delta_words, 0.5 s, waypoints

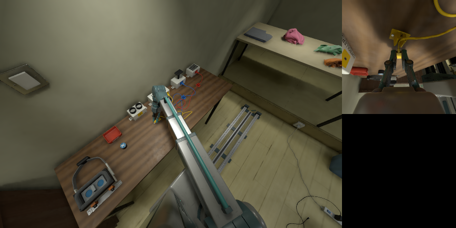R -112 733 403, -16 90 -40, 93 0 -36, 12. Base. Camera 768, 0 85 53, 100 0 0

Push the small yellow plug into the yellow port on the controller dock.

R left 3 down 13 away 2 tipnear 4 cw 8 tipleft 2 close 12 B500500500
